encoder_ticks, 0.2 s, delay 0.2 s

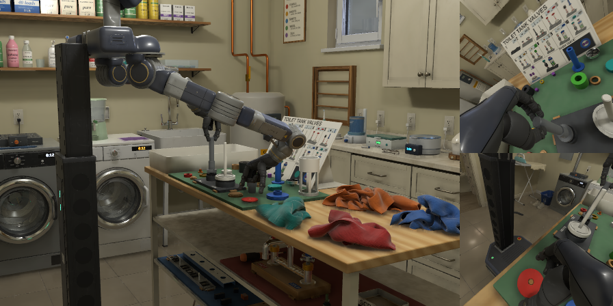R joints 43 67 -97 41 108 -102 -102, 418 -316 63, -40 -14 -91, -33 94 0, 54, tips 15 -2 125, 15 91 128, 6 44 74, -9 40 66, -21 39 59. L joints 18 87 -101 111 47 -93 108, 442 42 202, 2 2 -100, -98 -21 -3, 13, tips 16 -32 124, 23 -59 125, 7 -60 125, -10 -43 56, -22 -42 51. Torso joints 705. Base. Camera -468 -1840 451, 46 87 -15, 88 -47 0
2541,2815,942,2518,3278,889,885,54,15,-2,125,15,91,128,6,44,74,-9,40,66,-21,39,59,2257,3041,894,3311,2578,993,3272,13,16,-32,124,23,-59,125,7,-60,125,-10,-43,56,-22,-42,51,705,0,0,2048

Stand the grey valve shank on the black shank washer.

2541,2815,942,2517,3278,888,884,55,15,-2,125,15,95,126,6,44,74,-9,40,66,-21,39,59,2445,3105,840,3367,2595,1414,2830,0,15,-46,120,22,-54,123,6,-52,122,-11,-42,56,-21,-41,51,704,0,0,2048
